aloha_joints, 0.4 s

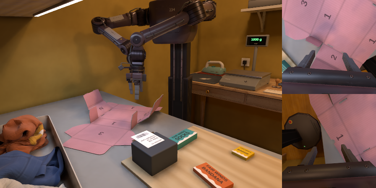R joints 82 44 -122 121 -52 -26 87, 325 -135 99, 7 11 -99, 95 -31 3, 70. L joints 85 6 -111 74 -65 -7 100, 518 -8 141, 14 0 -99, -86 -50 -12, 80. Torso joints 861. Base. Camera 1333 521 442, -81 -50 -29, -52 86 -4
[1.486, 0.107, -1.929, 1.300, -1.142, -0.117, 1.737, 0.72, 1.422, 0.759, -2.123, 2.106, -0.903, -0.447, 1.525, 0.63, 0.861, 0.000, 0.000, 0.000]

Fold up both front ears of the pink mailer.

[1.363, 0.294, -1.798, 1.679, -1.199, -0.274, 2.421, 0.72, 1.434, 1.091, -2.096, 2.019, -0.871, -0.261, 1.665, 0.73, 0.861, 0.000, 0.000, 0.000]
